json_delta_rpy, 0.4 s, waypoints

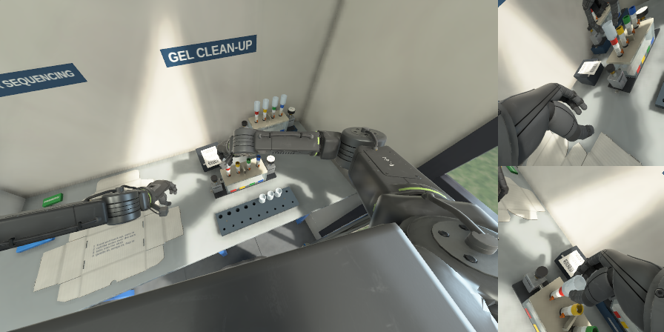R 510 -22 1007, 0 2 -100, 88 47 1, 21, tips 12 21 105, 20 55 106, 5 56 105, -8 35 48, -18 35 44. L 417 195 983, 0 0 -100, -95 30 0, 28, tips 13 -19 105, 20 -60 106, 5 -60 105, -8 -34 55, -18 -33 50. Base. Head -14 56. Camera 123 -16 1534, 54 -14 -83, -24 -97 0

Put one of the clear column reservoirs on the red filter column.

{"right": {"position": {"x": -0.1, "y": -0.1, "z": -0.1}, "rotation": {"roll": -0.6, "pitch": -0.4, "yaw": 0.0}, "grip": 0.25, "thumb": {"thumb_x": 0.0, "thumb_y": -1.1, "thumb_z": 0.0}, "index": {"index_x": 0.0, "index_y": 1.1, "index_z": -0.1}, "middle": {"middle_x": 0.0, "middle_y": 1.0, "middle_z": 0.0}, "ring": {"ring_x": 0.0, "ring_y": 0.1, "ring_z": -0.2}, "little": {"little_x": 0.5, "little_y": -0.7, "little_z": 1.0}}, "left": {"position": {"x": 0.1, "y": -0.7, "z": 0.1}, "rotation": {"roll": 0.1, "pitch": 0.4, "yaw": 0.0}, "grip": 0.35, "thumb": {"thumb_x": 0.2, "thumb_y": 0.0, "thumb_z": 0.0}, "index": {"index_x": 0.2, "index_y": -0.6, "index_z": -0.2}, "middle": {"middle_x": 0.0, "middle_y": 0.1, "middle_z": 0.0}, "ring": {"ring_x": 0.0, "ring_y": 0.0, "ring_z": 0.1}, "little": {"little_x": 0.2, "little_y": 0.1, "little_z": 0.0}}, "base": {"forward": 0.1, "left": -0.3, "turn_left": 0.0}}
